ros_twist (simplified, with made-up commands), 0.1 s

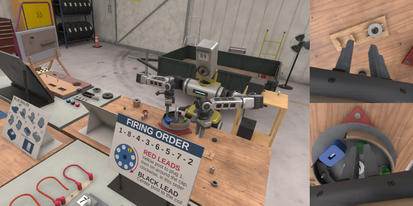R 303 -160 121, 0 0 -100, -87 -49 0, 10. L 461 151 149, 0 0 -100, -51 -86 0, 27. Base. Camera 1434 421 865, -75 -46 -47, -55 84 6

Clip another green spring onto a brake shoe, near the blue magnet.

right_twist: {linear: {x: 0.000, y: 0.000, z: -0.018}, angular: {x: 0.00, y: 0.00, z: 0.00}}
right_gripper: {position: 0.027}
left_twist: {linear: {x: 0.000, y: 0.000, z: 0.000}, angular: {x: 0.00, y: 0.00, z: 0.00}}
left_gripper: {position: 0.027}
cmd_vel: {linear: {x: 0.000, y: 0.000}, angular: {z: 0.00}}
